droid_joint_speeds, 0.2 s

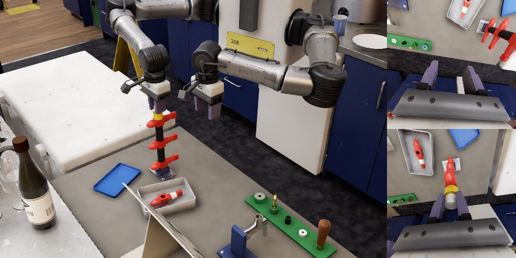R joints 100 24 -103 96 -82 80 -96, 529 -66 250, 0 0 -100, -23 -97 0, 23. L joints 89 33 -80 104 91 -99 57, 505 123 297, -1 0 -100, -24 -97 0, 54. Torso joints 411. Base. Camera 1384 805 974, -64 -53 -56, -63 77 -2

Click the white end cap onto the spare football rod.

[-0.05, -0.01, -0.02, 0.01, -0.05, -0.04, 0.02, 1.00, 0.00, 0.01, 0.00, 0.01, 0.00, 0.00, 0.00, 0.42, -0.001, 0.000, 0.000, 0.00]
